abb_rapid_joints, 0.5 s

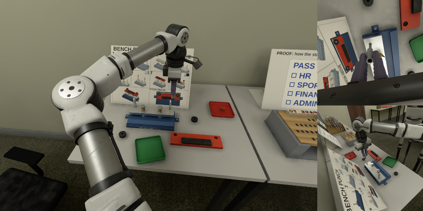R joints -44 107 81 85 74 100 46, 787 -14 154, 0 -1 -100, -100 2 0, 13. Torso joints 494. Base. Head 5 40. Camera 255 7 516, 76 6 -64, 8 -100 0
MoveAbsJ [-43.6,106.6,80.7,85.5,73.6,99.9,46.5], vmax, fine, tool0;
g_MoveTo 12.8;
Set_torso [494.4];
Set_base [0.0,0.0,0.0];
Set_head [4.6,40.0];

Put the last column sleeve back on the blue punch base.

MoveAbsJ [-44.6,106.0,81.1,86.0,74.3,99.5,47.2], vmax, fine, tool0;
g_MoveTo 3.0;
Set_base [0.0,0.1,0.0];
Set_head [4.5,40.0];
